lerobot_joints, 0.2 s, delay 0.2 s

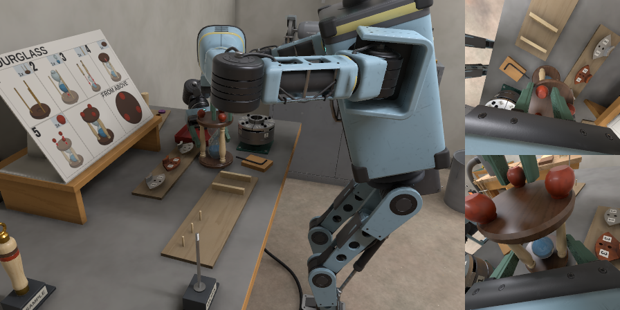R joints 88 8 -85 60 -46 70 -90, 457 105 71, -50 72 -48, 82 57 0, 88. L joints 113 40 -87 117 -86 93 -5, 416 149 174, 0 0 -100, 99 14 0, 35. Torso joints 460. Base. Camera 198 1089 559, 17 -87 -47, -98 -20 1
{"right_j1.pos": 88.4, "right_j2.pos": 7.9, "right_j3.pos": -85.5, "right_j4.pos": 59.9, "right_j5.pos": -46.3, "right_j6.pos": 70.1, "right_j7.pos": -89.6, "right_grip.pos": 80, "left_j1.pos": 112.6, "left_j2.pos": 39.8, "left_j3.pos": -87.4, "left_j4.pos": 117.0, "left_j5.pos": -86.2, "left_j6.pos": 92.8, "left_j7.pos": -4.6, "left_grip.pos": 32, "t1.pos": 460.5, "forward.pos": 0.0, "left.pos": 0.0, "turn_left.pos": 0.0}

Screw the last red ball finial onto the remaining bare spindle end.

{"right_j1.pos": 88.5, "right_j2.pos": 7.9, "right_j3.pos": -85.5, "right_j4.pos": 59.9, "right_j5.pos": -46.3, "right_j6.pos": 70.2, "right_j7.pos": -89.6, "right_grip.pos": 73, "left_j1.pos": 113.6, "left_j2.pos": 39.9, "left_j3.pos": -88.5, "left_j4.pos": 116.9, "left_j5.pos": -85.5, "left_j6.pos": 91.8, "left_j7.pos": 45.8, "left_grip.pos": 32, "t1.pos": 460.4, "forward.pos": 0.0, "left.pos": -0.2, "turn_left.pos": 0.0}
